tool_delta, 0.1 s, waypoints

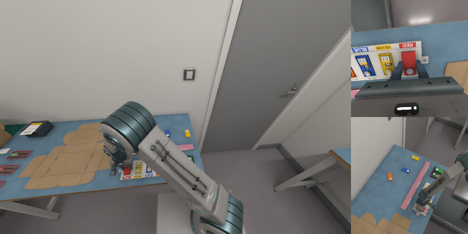R -290 702 307, 0 100 0, -100 0 -9, 36. Base. Camera 734, 0 68 73, 100 0 0

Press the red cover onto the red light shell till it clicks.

R500500508500500499492 B500500500
